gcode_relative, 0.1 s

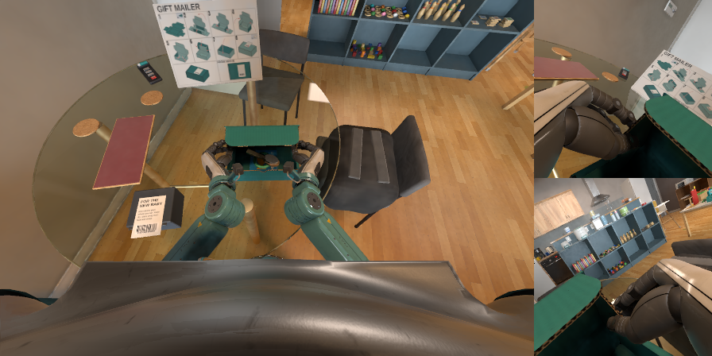R 489 -92 126, 84 42 -36, 45 -89 2, 0, tips 16 39 124, 22 55 127, 5 53 126. L 482 117 126, 87 -36 -35, -39 -92 -2, 0, tips 18 -43 124, 30 -59 126, 3 -56 126. Base. Head 0 62. Camera 142 0 565, 47 0 -88, 0 -100 0

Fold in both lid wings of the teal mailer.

T1 G91 G1 X-2.4 Y-2.5 Z-6.2 A0.7 B-1.0 C0.8 S0.0
T2 G91 G1 X-2.3 Y2.7 Z-6.1 A-0.4 B-1.1 C-0.8 S0.0
